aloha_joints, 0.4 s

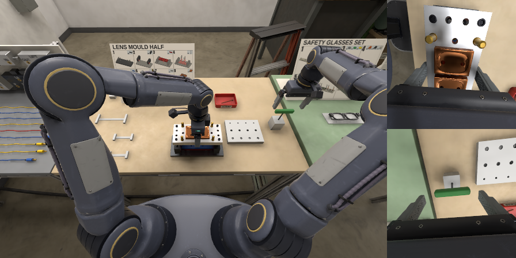R joints 25 31 12 70 -26 76 -9, 519 -419 152, 0 0 -100, 0 100 0, 110. L joints -28 37 11 99 -26 60 -35, 401 -16 107, 0 0 -100, 100 1 0, 90. Torso joints 513. Base. Head 0 55. Camera 46 -2 656, 57 0 -82, 0 -100 0
[-0.489, 0.652, 0.196, 1.731, -0.462, 1.043, -0.610, 0.82, 0.432, 0.535, 0.206, 1.221, -0.458, 1.320, -0.161, 1.00, 0.513, 0.000, 0.000, 0.000, 0.000, 0.961]

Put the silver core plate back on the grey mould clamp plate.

[-0.483, 0.688, 0.182, 1.759, -0.484, 0.979, -0.595, 0.64, 0.432, 0.534, 0.206, 1.223, -0.458, 1.318, -0.161, 1.00, 0.514, 0.000, 0.000, 0.000, 0.000, 0.960]
